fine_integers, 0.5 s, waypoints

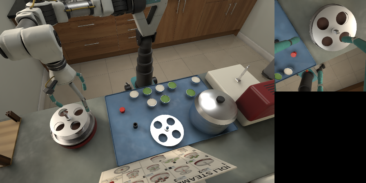R 491 -540 210, 0 -1 -100, -89 -46 0, 125, tips 0 -67 200, 60 35 199, -61 35 200. Base. Camera 922 -424 734, -58 22 -79, 36 93 -1
49090,-53962,21006,26790,-16248,84,12519,0,-6748,19966,6031,3467,19945,-6070,3475,19956,0,0,0

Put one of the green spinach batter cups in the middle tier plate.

46512,-39827,17763,28290,-13627,13,8057,0,-4392,19967,3913,2276,19940,-3993,2302,19951,-4,-24,-1
